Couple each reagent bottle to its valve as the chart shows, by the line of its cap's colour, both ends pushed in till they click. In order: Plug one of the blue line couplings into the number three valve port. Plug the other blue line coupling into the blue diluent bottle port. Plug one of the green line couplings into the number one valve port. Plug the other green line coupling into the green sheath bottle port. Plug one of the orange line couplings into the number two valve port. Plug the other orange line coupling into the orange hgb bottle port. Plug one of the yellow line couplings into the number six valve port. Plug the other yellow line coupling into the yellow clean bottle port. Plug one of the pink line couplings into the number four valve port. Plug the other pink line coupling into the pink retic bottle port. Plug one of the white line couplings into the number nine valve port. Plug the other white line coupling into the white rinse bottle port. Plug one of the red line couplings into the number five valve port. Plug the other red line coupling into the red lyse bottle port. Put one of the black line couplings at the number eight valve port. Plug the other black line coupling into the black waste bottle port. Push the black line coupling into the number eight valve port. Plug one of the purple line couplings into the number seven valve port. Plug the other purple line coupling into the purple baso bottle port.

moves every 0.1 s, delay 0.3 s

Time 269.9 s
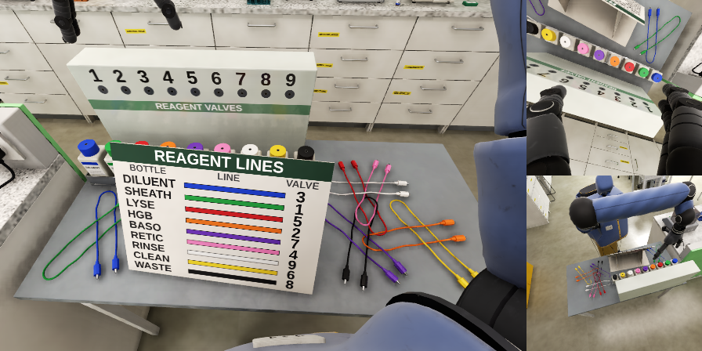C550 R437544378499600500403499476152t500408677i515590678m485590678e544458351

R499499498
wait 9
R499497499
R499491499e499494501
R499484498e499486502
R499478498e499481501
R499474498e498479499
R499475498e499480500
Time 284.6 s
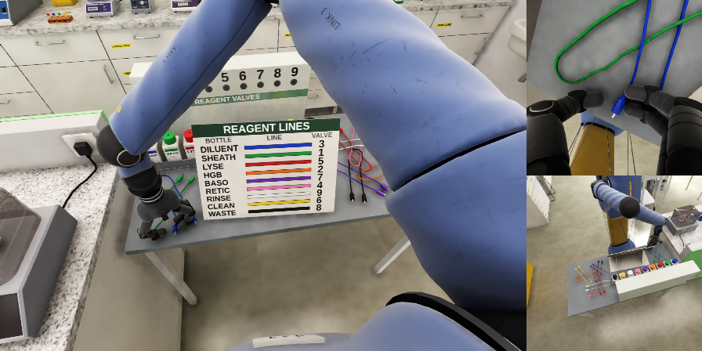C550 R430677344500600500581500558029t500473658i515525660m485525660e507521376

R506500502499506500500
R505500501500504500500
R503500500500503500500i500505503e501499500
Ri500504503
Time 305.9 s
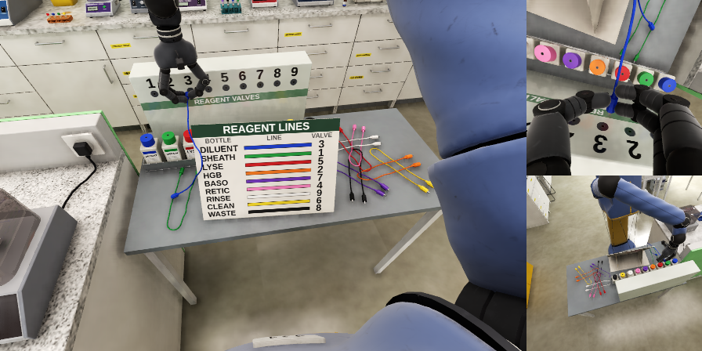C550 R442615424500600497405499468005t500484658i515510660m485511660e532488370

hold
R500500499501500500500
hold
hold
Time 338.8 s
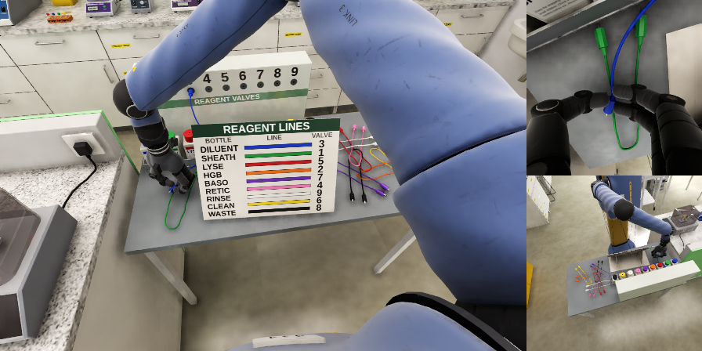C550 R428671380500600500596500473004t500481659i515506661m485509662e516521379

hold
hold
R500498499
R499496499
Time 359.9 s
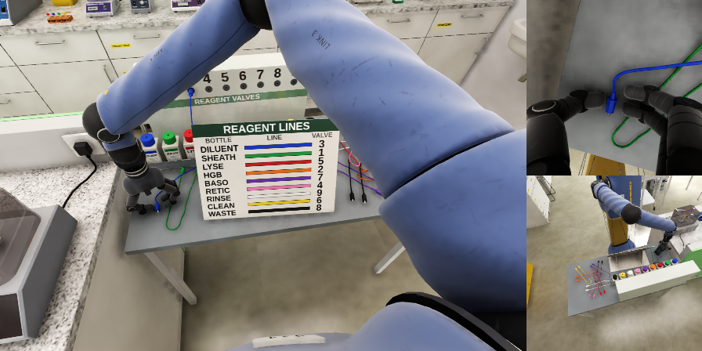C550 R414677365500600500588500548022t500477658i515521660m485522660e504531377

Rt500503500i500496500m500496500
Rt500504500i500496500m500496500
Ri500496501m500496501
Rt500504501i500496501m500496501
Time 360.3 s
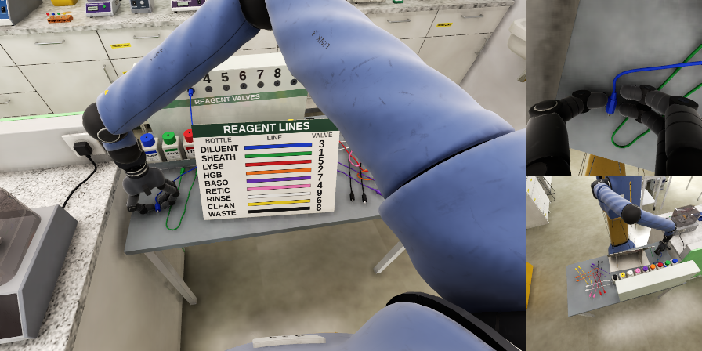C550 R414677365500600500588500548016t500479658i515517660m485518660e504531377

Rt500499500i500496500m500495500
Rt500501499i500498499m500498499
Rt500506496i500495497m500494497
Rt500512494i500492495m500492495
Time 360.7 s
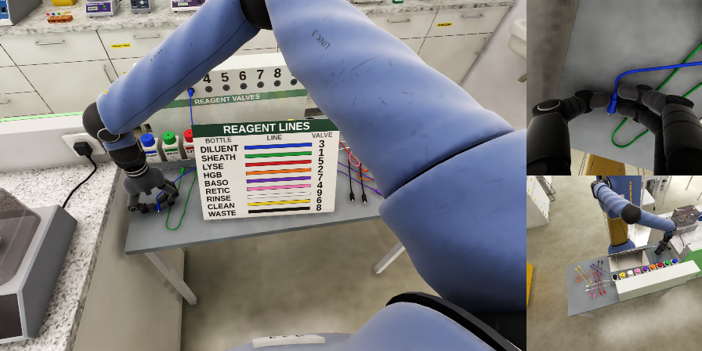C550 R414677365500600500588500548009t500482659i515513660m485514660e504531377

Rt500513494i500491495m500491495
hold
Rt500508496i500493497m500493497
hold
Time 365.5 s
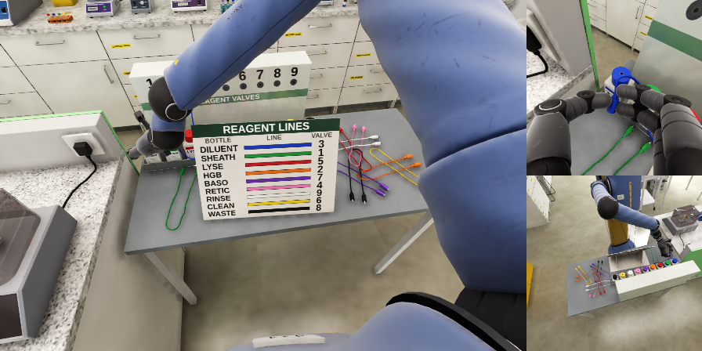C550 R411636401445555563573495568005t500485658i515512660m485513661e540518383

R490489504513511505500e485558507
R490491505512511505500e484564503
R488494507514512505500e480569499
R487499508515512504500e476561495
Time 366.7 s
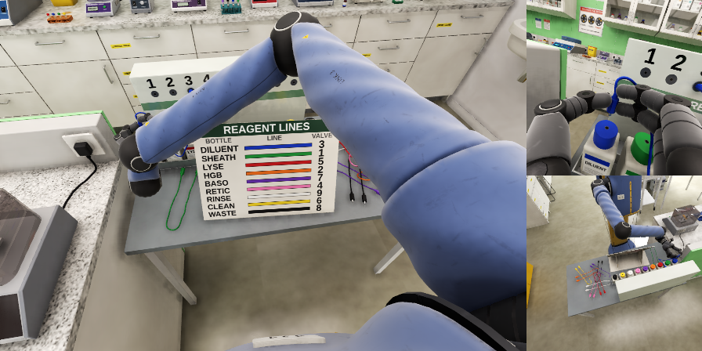C550 R403629414466499594593484533005t500485658i515512660m485513661e519556383

hold
hold
R500501498
R500505497501500500500
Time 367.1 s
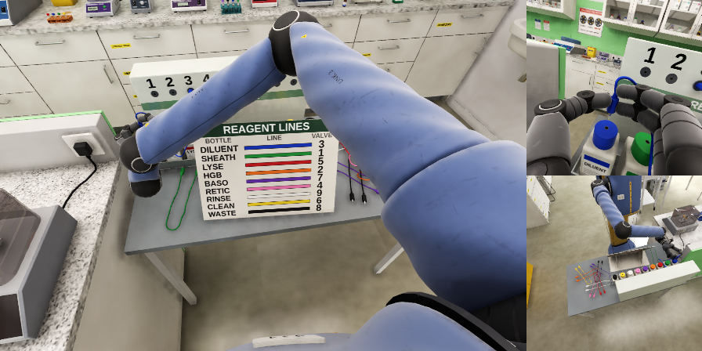C550 R402629414466499594593484533005t500484658i515512660m485513661e518557383

R500508495502500499500
R500509495
R500508496
R500506497501500500500
R499504498
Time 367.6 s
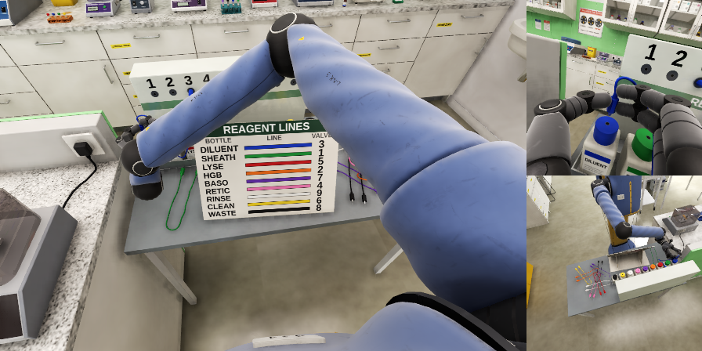C550 R403632413466498594593483533005t500484658i515512660m485513661e517559382

R499502499
R499502500
R499501500
R498500501
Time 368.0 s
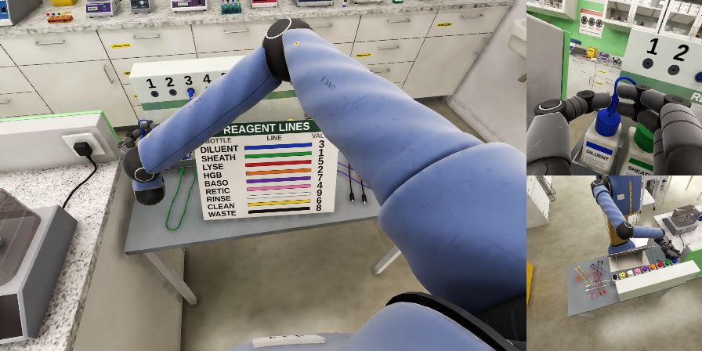C550 R403635412466497594593483533005t500484658i515512660m485513661e515560382

R498500501
R498500501
hold
R499500499t500510495i500491496m500490495
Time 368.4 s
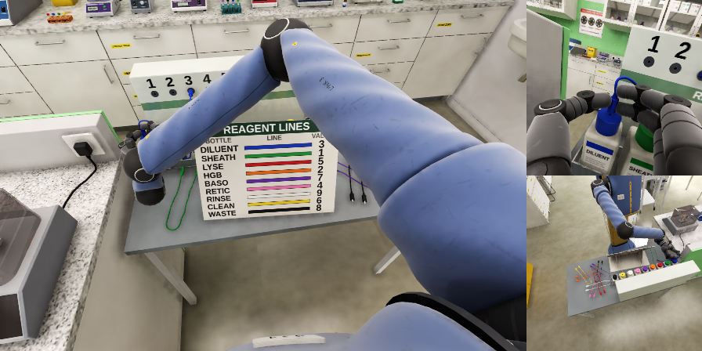C550 R403636413466498594593483533005t500484658i515512661m485513661e514559382

R499501499t500511494i500490495m500489494
R499501498t500512493i500489494m500488493
R500502497
R500503497
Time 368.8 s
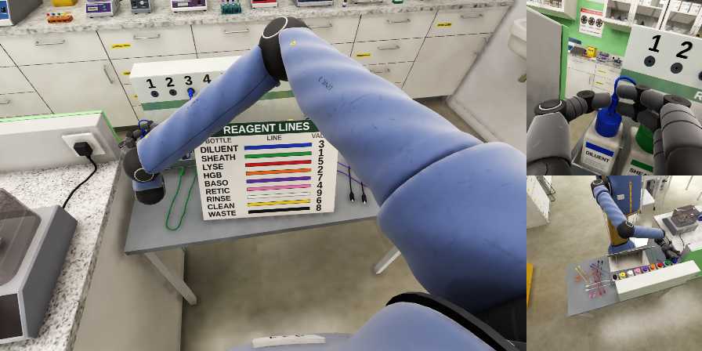C550 R402636414466498594593483533005t500485658i515512661m485513661e514559382

R500504497
R500504497
R500504498
R499505499
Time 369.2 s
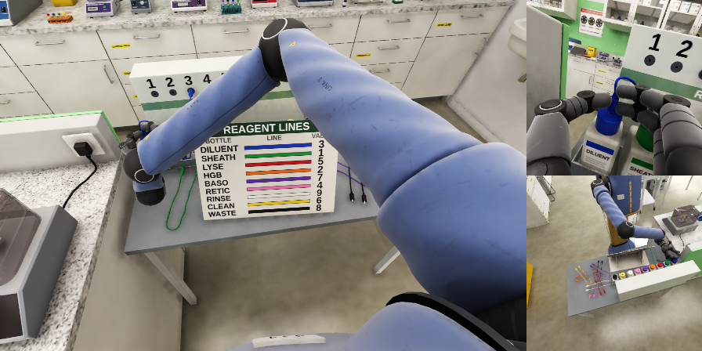C550 R402637413466497594593483533005t500485658i515511661m485513661e513559382

R499506499
R500507499
R500508499
R499507499500500499500
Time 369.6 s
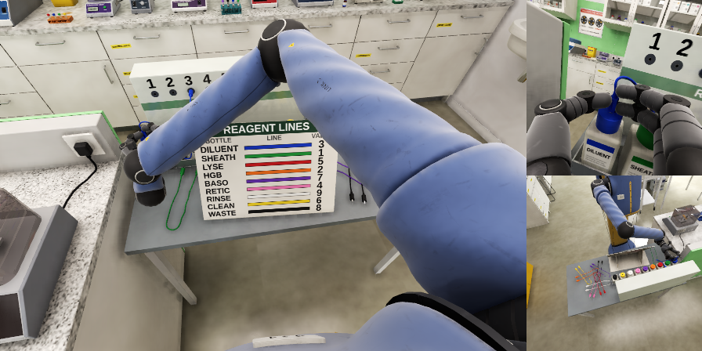C550 R402638414466497594593483533004t500485658i515511660m485513661e513560382

R500507498
R500507498500500499500
hold
R500504498
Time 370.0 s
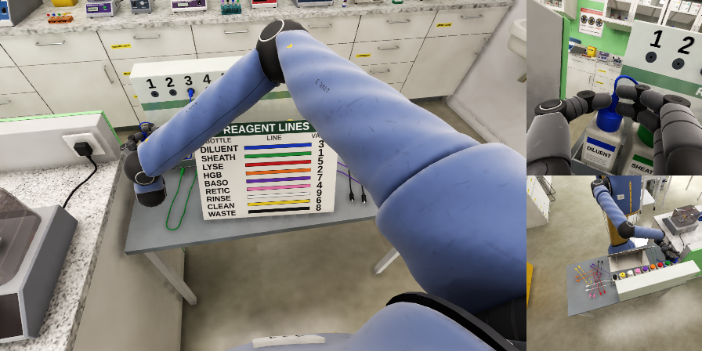C550 R402639414466498594593482533004t500485658i515511660m485513661e512560382

R499501499
R499500499
R500499498
hold
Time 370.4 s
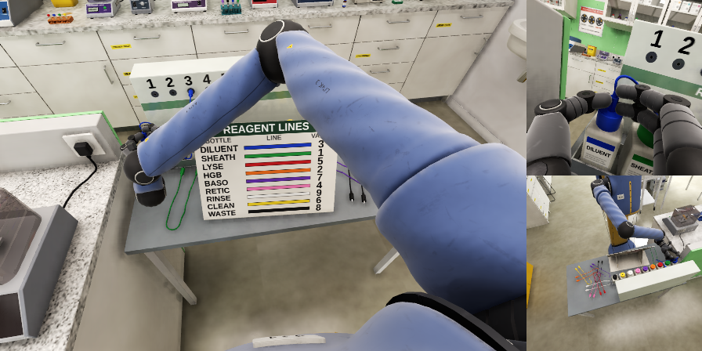C550 R402639414466498594593482533004t500485659i515511660m485512661e512560382

hold
R499499498501500500500t500510494i500492495m500491495
Rt500502497i500500497m500499497
Rt500493500i500509499m500508499
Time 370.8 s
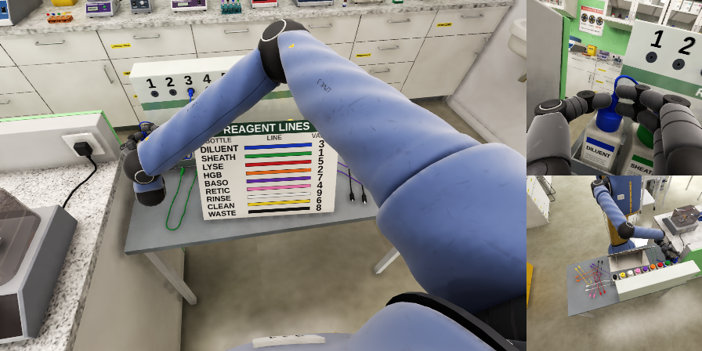C550 R402639413466498594593482533004t500485658i515511660m485512660e513560381

Rt500490502i500512501m500511500
Rt500489502i500513501m500511500
R500499499t500494500i500507501m500509501
Rt500499499m500503500
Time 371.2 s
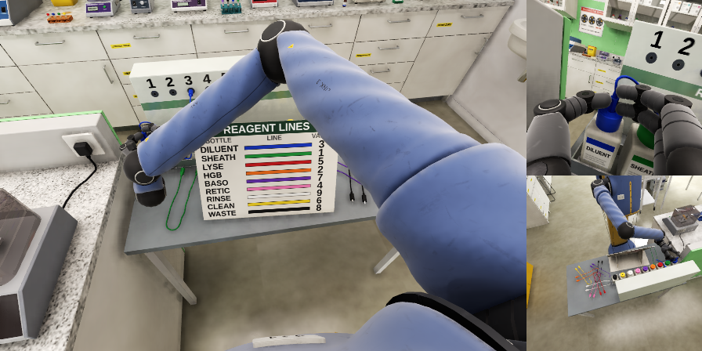C550 R402639413466498594593481533011t500482658i515515659m485516659e513560381

Rm500500501
Rm500498500
hold
R499499497
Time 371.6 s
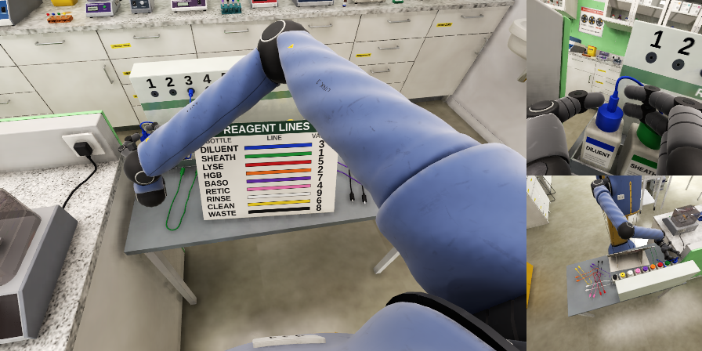C550 R403639413466498594593481533026t500475659i515524660m485524660e513560381

R500498496
R502497493
R504496489
R506493487498498500500
R508487487494497501500
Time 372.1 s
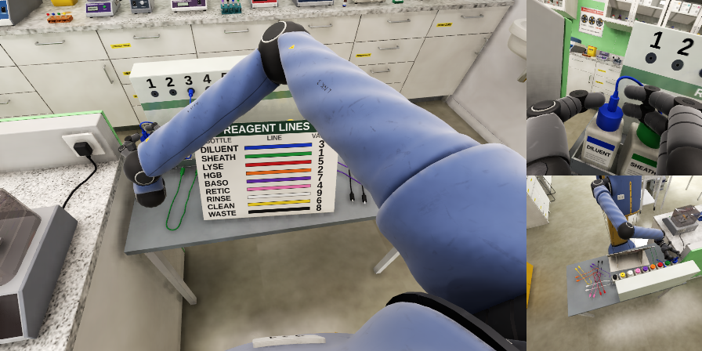C550 R403638412466498594593481533026t500475659i515524660m485523660e513561381

R510481490490495501500
R512477494485493500500
R512473497481493500500e532439505
R511476500476494502500e541443505
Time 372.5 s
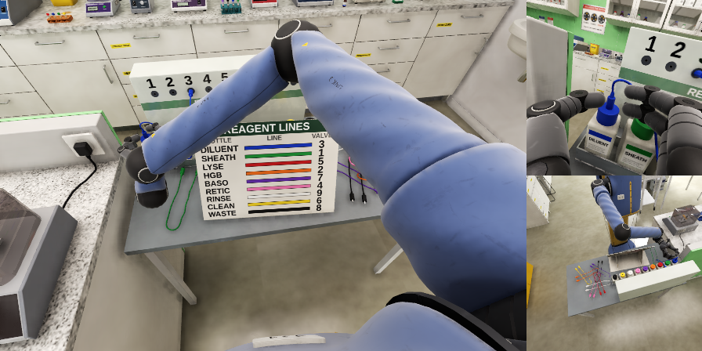C550 R406635407463504593592485537026t500475659i515524660m485523660e520561383

R508481503473496503500e546460504
R505488505472500505500e543488504
R502493506471503507500e536501504
R500500507472505508500e532509502
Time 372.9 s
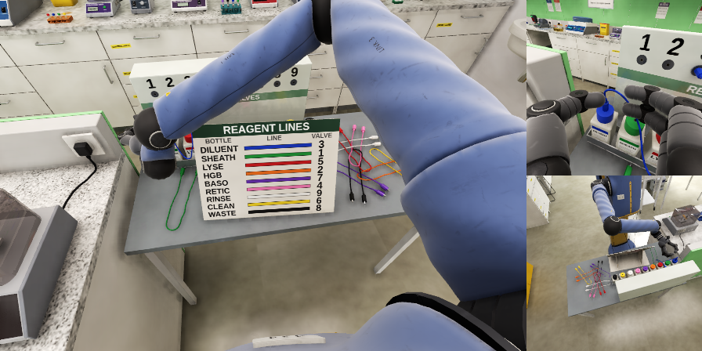C550 R411625407454534582588504548026t500475659i515524660m485523660e541538387

R500500507474506509500
R502500505476507508500
R502500503478510507500
R502499500481512506500
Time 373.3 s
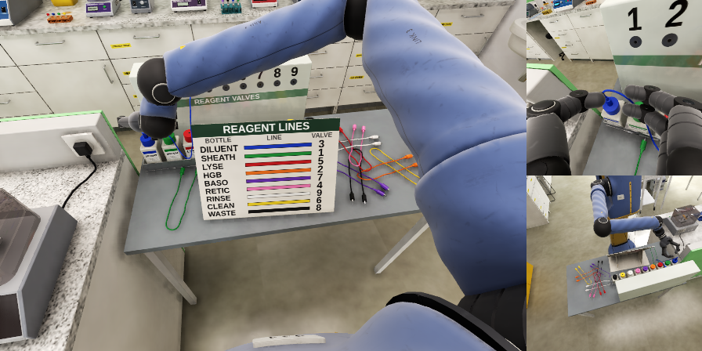C550 R412625410453556568588530536026t500475659i515524660m485523660e551540387

R502498499482514506500
R502499498483514507500
R502499498485514508500
R503499498486514509500
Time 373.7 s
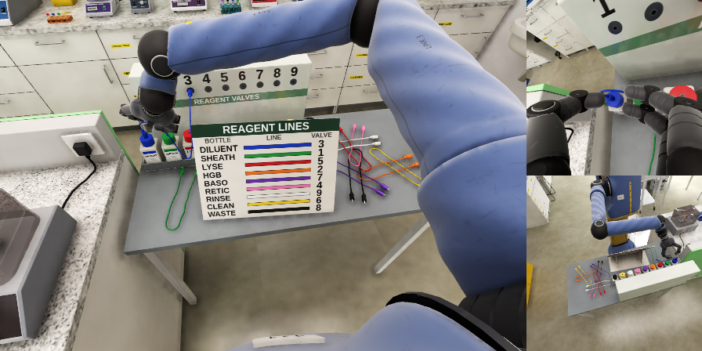C550 R413625410456572554587550504026t500475659i515524660m485523660e556544387

R503498498487515509500
R503499497488516507500
R503498496489516505500
R503497494488517503500
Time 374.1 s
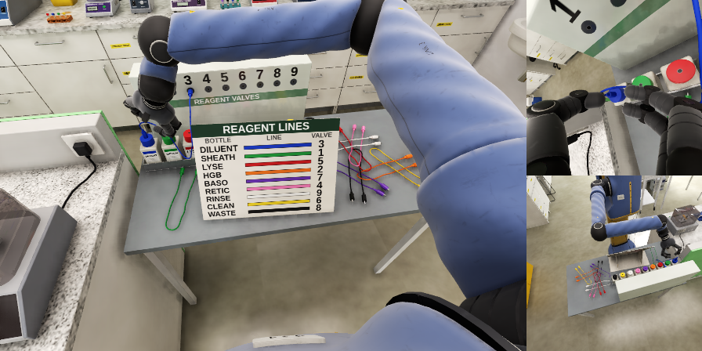C550 R415625410457577547576559473026t500475659i515524660m485523660e558549388

R503497493487519503500e485491501
R503496493488520503500e485476499
R503496493488520504500e491471498
R504496494488520505500e495476498
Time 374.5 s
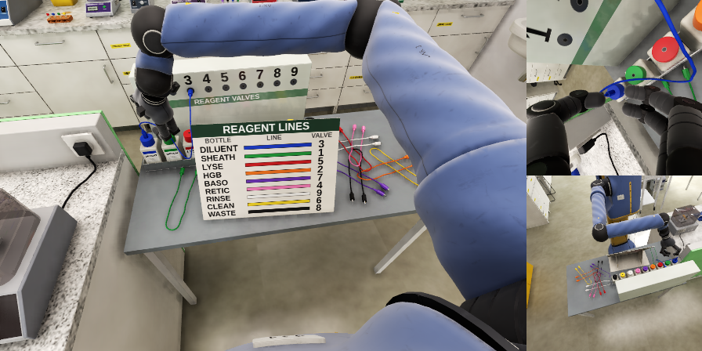C550 R417625408462582543563557447026t500475659i515524660m485523660e556550388

R505497494488520506500e497481498
R504496493489521507500e500490499
R504497493490523508500e500490499
R503497494489524506500e495486498
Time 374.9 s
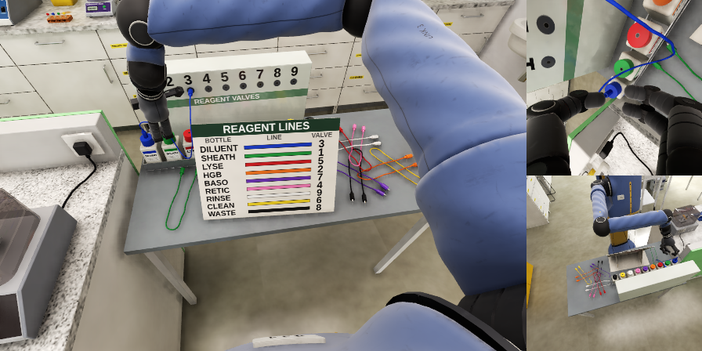C550 R419624406468587539538549421026t500475659i515524660m485523660e552539387

R503497494489525504500e489478496
R503497494489527503500e486475495
R504496494488528503500e486473494
R504497494487528503500e489480495
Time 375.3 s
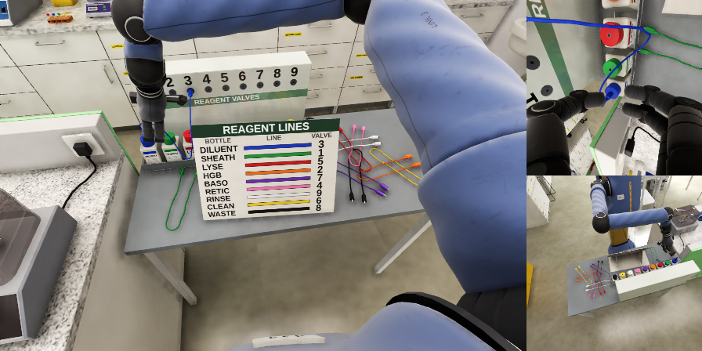C550 R420623403472589535501537407026t500475659i515524660m485523660e550532386

R504500495488528504500e492486496
R504507497489529503500e490496498
R503515497490529501500e483498498
R502527497490529498500e473497496
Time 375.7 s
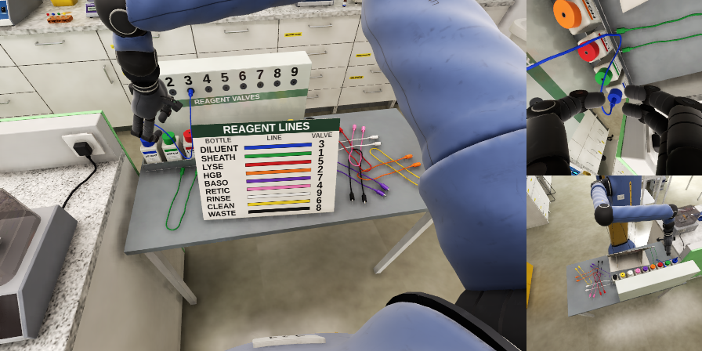C550 R423623401480594529459519411026t500475659i515524660m485523660e545521384

R501534498490529497500e469502496
R501539499489529496500e471513498
R502540499489528497500e475516499
R502540499490526498500e484525502
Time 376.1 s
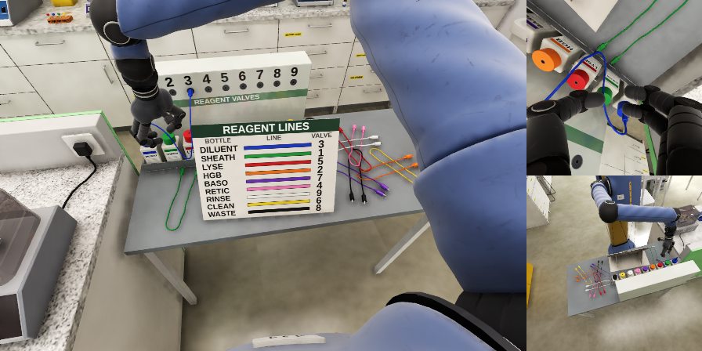C550 R425635400492598519420505440026t500475659i515524660m485523660e534518382

R502539499492521499500e491535505
R502538500494514500500e495534505
R500534500497508501500e497530504
R499528498499504500500
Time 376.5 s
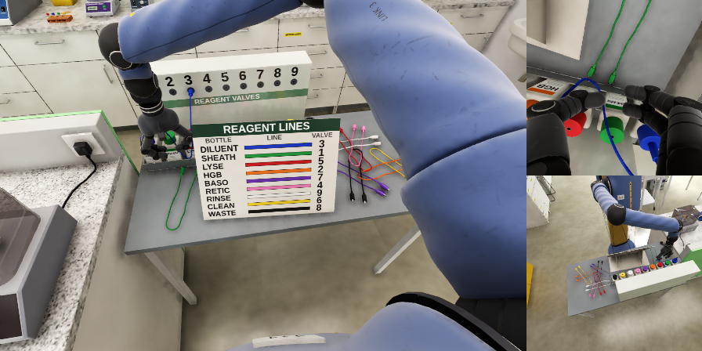C550 R426653400500600504403501475026t500475659i515524660m485523660e527528383

R499523498500501500500
R499515498
R500508499
hold
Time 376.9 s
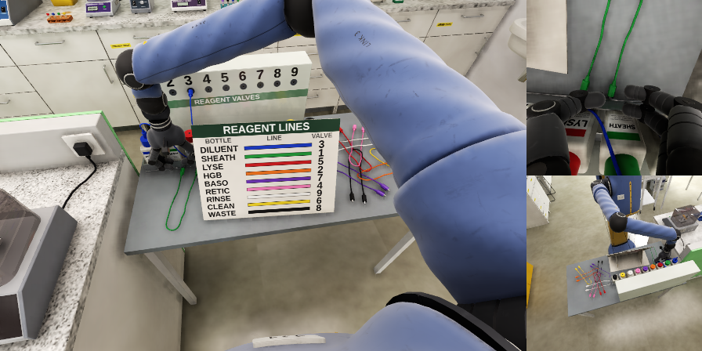C550 R426666399500600501401500483026t500475659i515524660m485523660e525537384

hold
hold
R499497499t500498500i500502500m500502500
R499493499
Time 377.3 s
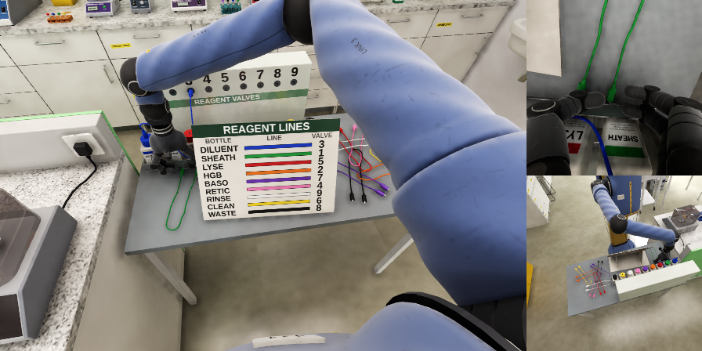C550 R426670400500600501401500483026t500475659i515524660m485523660e525541384

R499487498
R499482497
R495479493500501500500
R491479489e493489497
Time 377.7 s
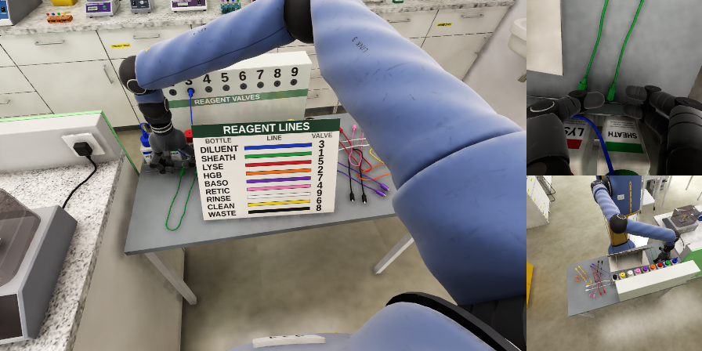C550 R426668400500600501401500483029t500474659i515525660m485525660e525540384

R489486486499501500500e491493497
R488496485499502500500
R491509488
R494518493
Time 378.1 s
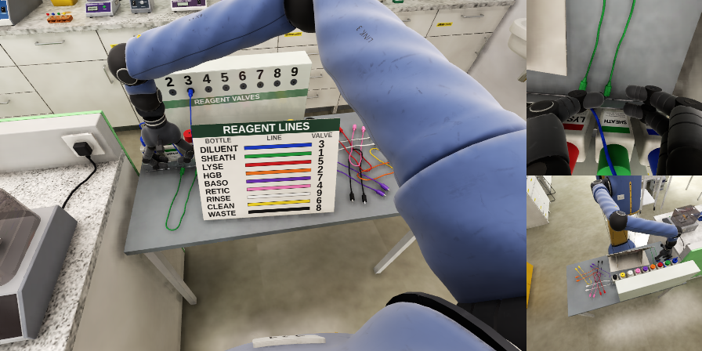C550 R424659396499600501401500484030t500473659i515526660m485525660e525535383

R497520496
R499519498
R500514499
R499508498
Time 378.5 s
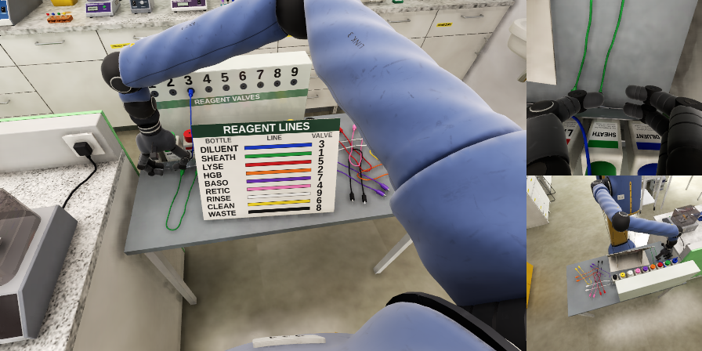C550 R420665393500600500401500486030t500473659i515526660m485525660e521538383

R499505498
R499505499
R500508499
R500511498e496506499
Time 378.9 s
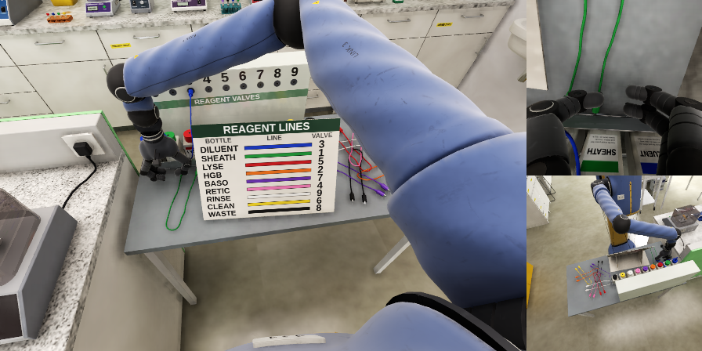C550 R420670392500600500401500486030t500473659i515526660m485525660e520542383

R499510498e495506499
R497507497
R495504494
R494503490
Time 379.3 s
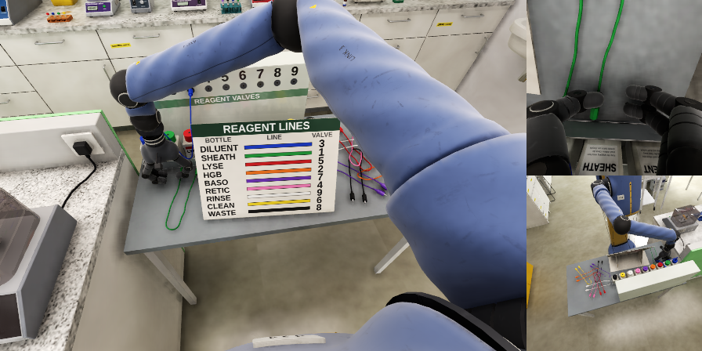C550 R420674392500600500401500486030t500473659i515526660m485525660e519544383

R492499489
R491500488
R491500488
R492499488
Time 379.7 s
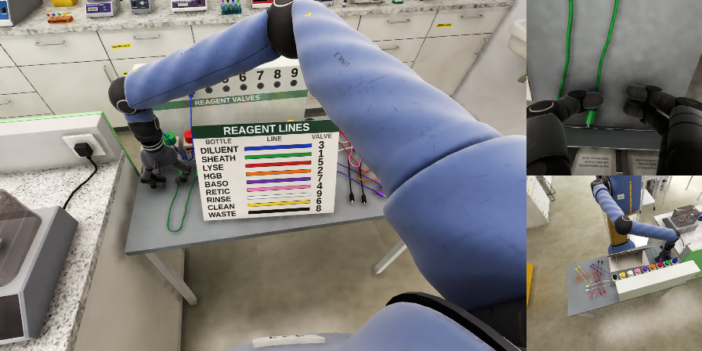C550 R418678390500600500401500486030t500473658i515526660m485525660e518547383

R492499488
R492499489
R493497491
R495494493
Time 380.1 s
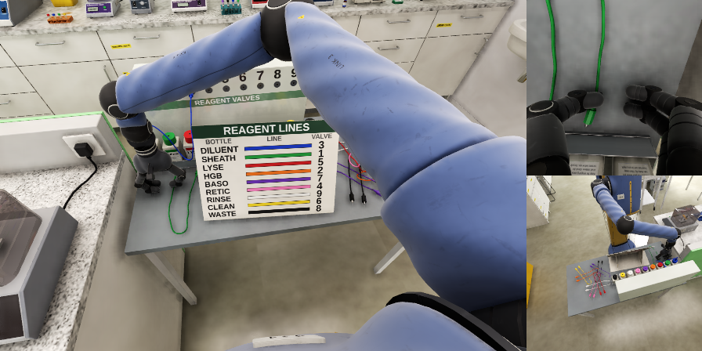C550 R415678385500600500401500486030t500473658i515526660m485525660e514548382

R497490496t500499501
R500487499
R501486500t500500501
R500487500t500501500e499493499
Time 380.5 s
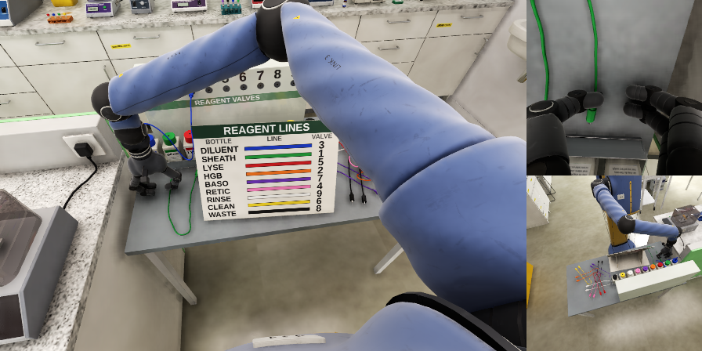C550 R412675382500600500401500486030t500473659i515526660m485525660e512547381

R500487500t500501499e499492499
R500486500e499493499
R500488500
R500493499
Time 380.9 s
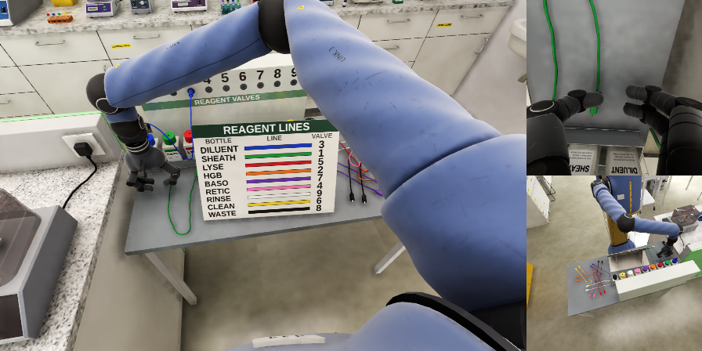C550 R412670382499600500401500486030t500473659i515526660m485525660e513543381

R500495499
hold
hold
hold
